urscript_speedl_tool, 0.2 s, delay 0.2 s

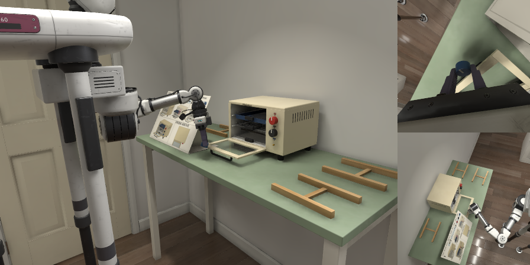R 15 354 1174, 15 98 -13, 9 12 99, 32. Base. Camera 430, -1 25 97, 100 4 0

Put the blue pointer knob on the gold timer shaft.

speedl(in_tool([-0.060, -0.016, -0.034, 0.11, 0.85, 1.15]), a=5)
rq_move(255)
set_base([0.000, 0.000, 0.00])
